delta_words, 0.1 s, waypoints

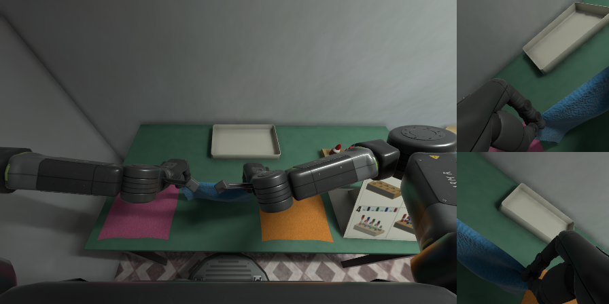R 59 520 263, -7 100 1, -1 -1 100, 0, tips 11 44 119, 21 42 123, 5 56 121, -10 43 56, -22 42 51. L -139 519 276, 7 100 0, -13 1 -99, 0, tips 13 -45 119, 23 -43 123, 5 -56 122, -10 -43 56, -22 -42 51. Base. Head 0 52. Camera 678, 0 79 62, 100 0 0

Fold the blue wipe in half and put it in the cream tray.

R up 6 away 1 tipaway 0 open 1t506514493i497490495m500496499r500500500l501500500 L up 6 tipaway 0t505486493i496509495m500506497r500500500l501501501 B500501500
